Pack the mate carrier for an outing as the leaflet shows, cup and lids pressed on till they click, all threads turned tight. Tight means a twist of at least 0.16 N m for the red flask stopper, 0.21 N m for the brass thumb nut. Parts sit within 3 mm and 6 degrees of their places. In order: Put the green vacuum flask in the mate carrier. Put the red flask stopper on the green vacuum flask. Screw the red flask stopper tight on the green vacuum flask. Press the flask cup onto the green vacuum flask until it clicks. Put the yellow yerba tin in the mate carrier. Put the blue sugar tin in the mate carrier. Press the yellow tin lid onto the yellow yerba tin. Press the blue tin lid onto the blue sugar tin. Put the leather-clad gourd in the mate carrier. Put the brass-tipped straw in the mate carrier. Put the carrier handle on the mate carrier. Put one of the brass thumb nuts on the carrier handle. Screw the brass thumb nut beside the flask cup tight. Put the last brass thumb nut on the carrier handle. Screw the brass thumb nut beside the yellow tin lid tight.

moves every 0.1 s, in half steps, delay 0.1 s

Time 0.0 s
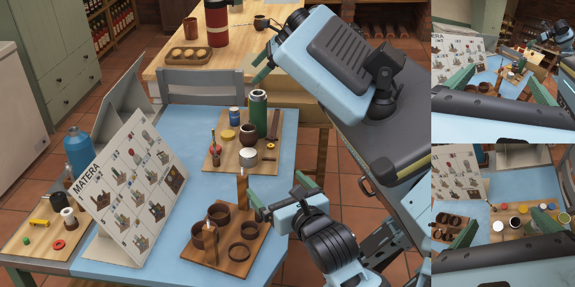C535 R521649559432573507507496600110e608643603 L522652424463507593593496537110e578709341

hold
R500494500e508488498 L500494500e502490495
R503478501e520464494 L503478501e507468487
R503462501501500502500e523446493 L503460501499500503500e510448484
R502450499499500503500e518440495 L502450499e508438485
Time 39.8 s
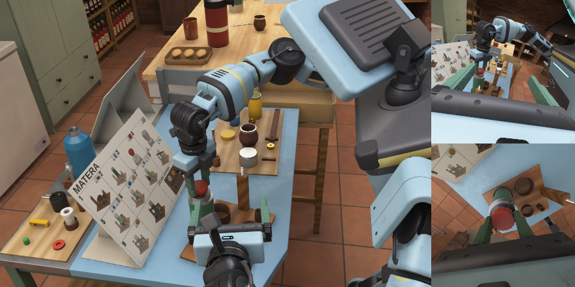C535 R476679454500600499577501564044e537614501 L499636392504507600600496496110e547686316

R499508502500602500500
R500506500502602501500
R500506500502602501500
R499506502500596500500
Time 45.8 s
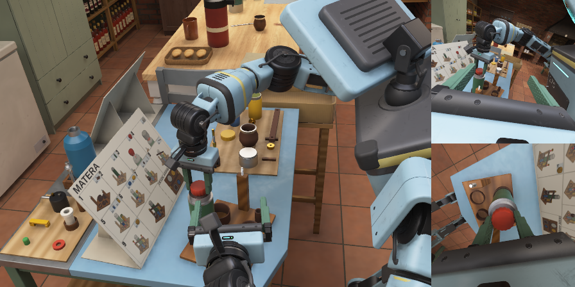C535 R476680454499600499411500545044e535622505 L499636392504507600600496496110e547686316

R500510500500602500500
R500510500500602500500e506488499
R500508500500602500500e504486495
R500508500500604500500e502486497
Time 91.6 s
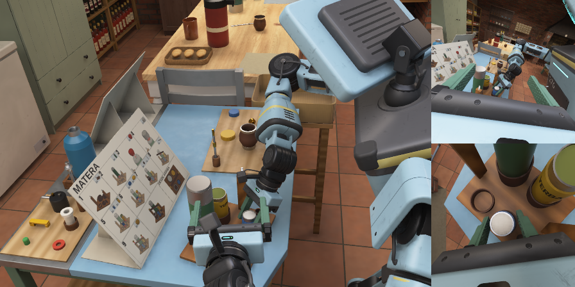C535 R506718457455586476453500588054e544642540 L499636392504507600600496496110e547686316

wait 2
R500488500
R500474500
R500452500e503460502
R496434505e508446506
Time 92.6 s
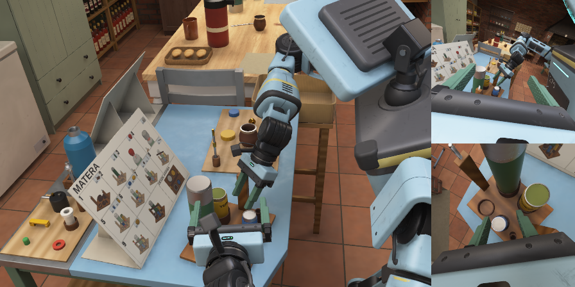C535 R501695465455586474451500587054e551625547 L499636392504507600600496496110e547686316

R449452577500494497500
R452458582501494498500
R457462583500492500500
R459466587500492500504
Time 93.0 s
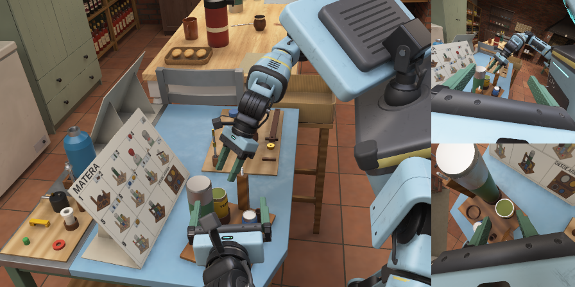C535 R491686480457586472447501585054e558623555 L499636392504507600600496496110e547686316

R463470591502492501500e538500533
R468476595502492501504e536502532
R473482598500492500500
R477486599500492500503
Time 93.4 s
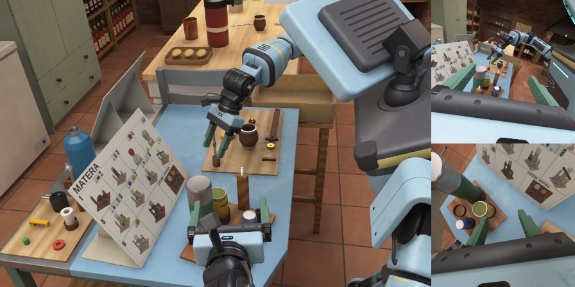C535 R483680503459586469441501581062e568624564 L499636392504507600600495496110e547687316

R481490600500492500500
R484496600500492500504
R489500601500492500500
R493504602500492500503e520514513
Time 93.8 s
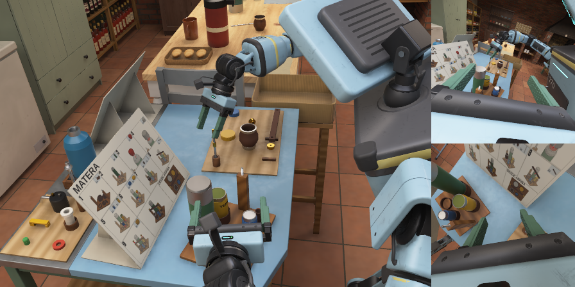C535 R480678523460586467437501578069e572628567 L499636392504507600600496496110e547686316

R496512602500492500500e515512510
R499518601502492501504
R505530599502492501500
R511534596500492500503
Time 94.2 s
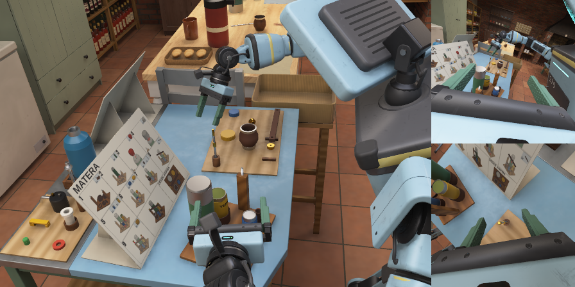C535 R479681546462585465432500574076e576632570 L499636392504507600600496496110e547686316

R514542591500492500500
R518550586500492500503
R525558581500494500500
R527564575500494500503
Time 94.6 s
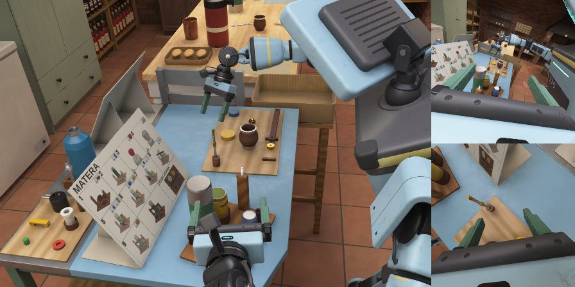C535 R482691566464585462428501569082e577638571 L499636392504507600600496496110e547686316

R532570569500494500500
R533574562502494501500
R533570555502496501500
R529562547500496500500
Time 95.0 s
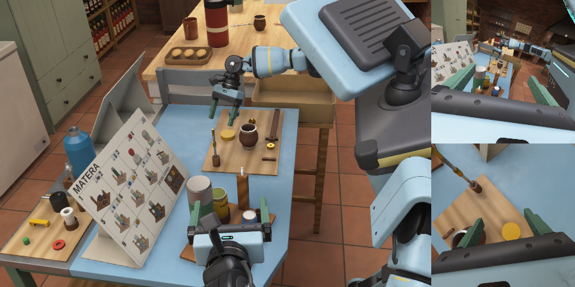C535 R489707581466585461425500566085e577646571 L499636392504507600600496496110e547686316

R521544532
R512528520
R505512509
hold
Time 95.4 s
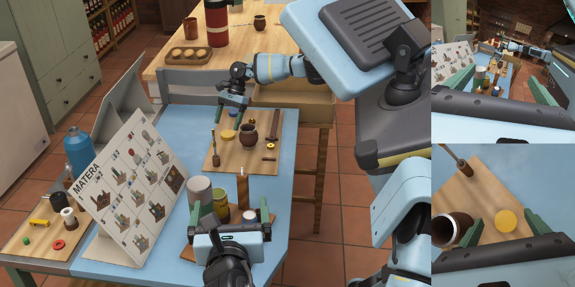C535 R493715587466585460424500565085e576652570 L499636392504507600600496496110e547686316

hold
R502510501
R502522501501498498500
R502538501
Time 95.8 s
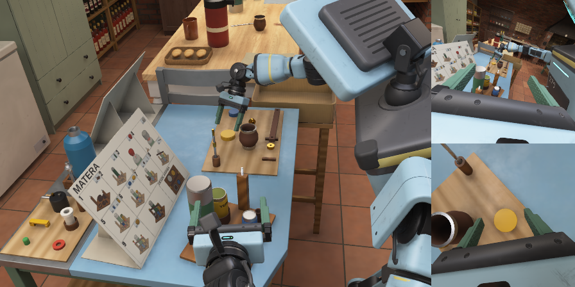C535 R494718587467586460424500565085e575654569 L499636392504507600600496496110e547686316

R502546501
R503540500
R502526501
R500512500
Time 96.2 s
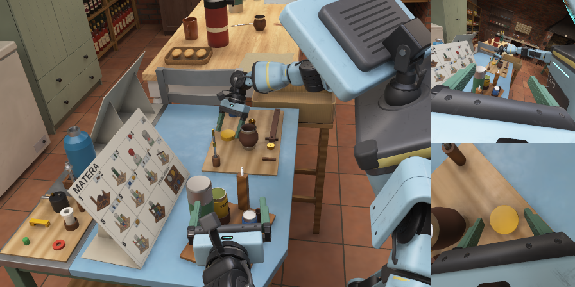C535 R494726588467586460424500564085e573658566 L499636392504507600600496496110e547686316

hold
hold
hold
R500500500500500500463
hold
